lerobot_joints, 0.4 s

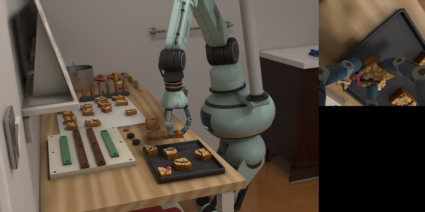R joints -52 29 105 -10 41 -53, 288 386 931, 1 0 -100, -38 92 0, 36, tips 0 -25 146, 22 13 146, -23 14 147. Torso joints 284. Base. Camera 566 1704 1418, -16 -95 -28, -98 19 -6
{"j1.pos": -52.2, "j2.pos": 29.4, "j3.pos": 105.5, "j4.pos": -9.6, "j5.pos": 40.8, "j6.pos": -53.3, "grip.pos": 25, "thumb_x.pos": 0.0, "thumb_y.pos": -25.5, "thumb_z.pos": 146.4, "index_x.pos": 22.0, "index_y.pos": 12.9, "index_z.pos": 146.3, "middle_x.pos": -23.5, "middle_y.pos": 14.0, "middle_z.pos": 146.7, "t1.pos": 284.0, "forward.pos": 0.0, "left.pos": 0.0, "turn_left.pos": 0.0}

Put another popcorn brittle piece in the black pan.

{"j1.pos": -56.8, "j2.pos": 33.3, "j3.pos": 100.0, "j4.pos": -9.3, "j5.pos": 42.5, "j6.pos": -53.1, "grip.pos": 15, "thumb_x.pos": 0.0, "thumb_y.pos": -22.1, "thumb_z.pos": 145.5, "index_x.pos": 18.6, "index_y.pos": 11.0, "index_z.pos": 145.5, "middle_x.pos": -18.9, "middle_y.pos": 11.1, "middle_z.pos": 145.3, "t1.pos": 284.0, "forward.pos": -0.1, "left.pos": -0.1, "turn_left.pos": 0.0}
